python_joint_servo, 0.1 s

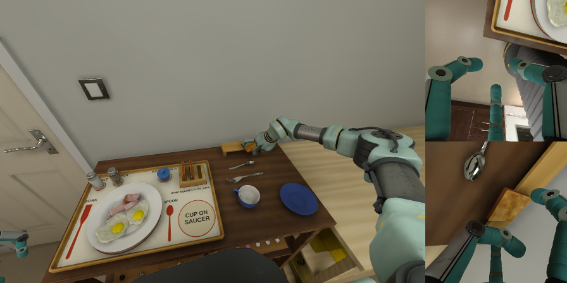R joints 77 54 -96 78 -122 53 -164, 644 -401 82, 49 4 -87, 87 3 49, 82, tips 0 28 100, 52 30 147, -52 30 147. L joints 75 84 -74 127 -127 111 -46, 337 412 189, 1 0 -100, 61 -79 0, 44, tips 0 30 147, 26 -15 147, -26 -15 147. Torso joints 465. Base. Head -15 40. Camera 107 -23 651, 74 -20 -64, -27 -96 0
right.servo_j([1.348, 0.940, -1.670, 1.356, -2.127, 0.931, -2.871])
right.gripper.move(0.082)
right.move_thumb(0.000, 0.028, 0.100)
right.move_index(0.052, 0.030, 0.147)
right.move_middle(-0.052, 0.030, 0.147)
left.servo_j([1.305, 1.468, -1.300, 2.214, -2.224, 1.933, -0.799])
left.gripper.move(0.044)
left.move_thumb(0.000, 0.030, 0.147)
left.move_index(0.026, -0.015, 0.147)
left.move_middle(-0.026, -0.015, 0.147)
torso.move(0.465)
base.move(0.000, 0.000, 0.000)
head.move(-0.270, 0.698)

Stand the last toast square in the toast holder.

right.servo_j([1.327, 0.942, -1.671, 1.345, -2.141, 0.893, -2.875])
right.move_thumb(0.000, 0.027, 0.100)
right.move_index(0.051, 0.029, 0.147)
right.move_middle(-0.053, 0.030, 0.147)
left.move_thumb(0.000, 0.029, 0.146)
left.move_index(0.025, -0.015, 0.147)
head.move(-0.270, 0.696)
